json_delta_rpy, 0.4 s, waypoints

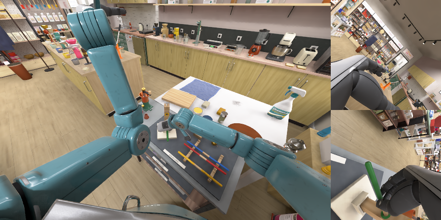R 499 53 149, 61 -9 -78, -17 96 -24, 5, tips 16 37 124, 23 57 126, 6 55 125. L 569 268 656, 99 -15 5, -15 -99 0, 96, tips 15 12 123, 21 -106 124, 4 -106 125. Base. Camera 102 10 672, 72 9 -69, 13 -99 0

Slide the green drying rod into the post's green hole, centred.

{"right": {"position": {"x": 23.1, "y": 3.7, "z": 1.2}, "rotation": {"roll": 0.0, "pitch": 0.1, "yaw": 0.0}, "grip": 0.00, "thumb": {"thumb_x": 3.1, "thumb_y": 12.2, "thumb_z": -4.1}, "index": {"index_x": -1.8, "index_y": -9.2, "index_z": -3.3}, "middle": {"middle_x": -0.2, "middle_y": -3.6, "middle_z": -1.4}}, "left": {"position": {"x": -0.2, "y": 0.0, "z": 0.1}}, "base": {"forward": -0.2, "left": 0.0, "turn_left": 0.0}}
